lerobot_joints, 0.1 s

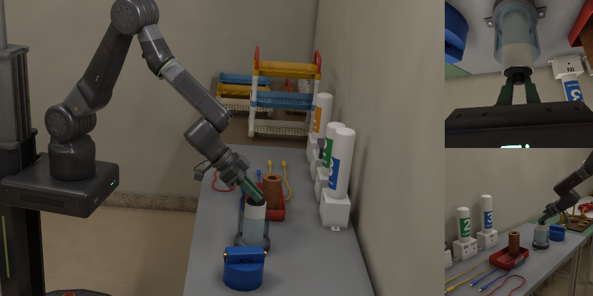R joints 16 41 82 51 20 -65, 683 -157 1003, 72 8 -69, -11 99 0, 20. Torso joints 500. Camera 899 -1628 1743, -20 90 -38, 97 24 6
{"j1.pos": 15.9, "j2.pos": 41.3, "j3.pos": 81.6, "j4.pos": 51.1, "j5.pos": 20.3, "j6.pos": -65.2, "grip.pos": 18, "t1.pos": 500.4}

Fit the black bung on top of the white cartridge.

{"j1.pos": 15.8, "j2.pos": 41.6, "j3.pos": 81.7, "j4.pos": 50.7, "j5.pos": 20.5, "j6.pos": -64.6, "grip.pos": 0, "t1.pos": 499.3}
